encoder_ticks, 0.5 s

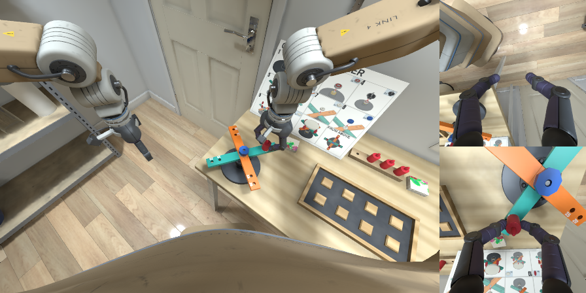R joints 111 14 -127 104 -56 9 133, 386 -181 115, 4 -3 -100, 72 69 0, 20, tips 0 -17 146, 0 19 146. L joints 105 27 -113 105 -71 8 27, 380 220 131, 0 0 -100, 77 64 0, 46, tips 0 31 146, 0 -31 147. Torso joints 531. Base. Camera 90 -4 587, 54 -4 -84, -6 -100 0
3312,2210,597,3231,1410,2155,3558,20,0,-17,146,0,19,146,3239,2358,763,3246,1239,2134,2351,46,0,31,146,0,-31,147,531,0,0,2048

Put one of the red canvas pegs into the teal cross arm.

3313,2209,598,3231,1410,2156,3558,27,0,-22,146,0,24,146,3239,2358,763,3246,1239,2134,2351,47,0,31,146,0,-32,147,531,0,0,2048
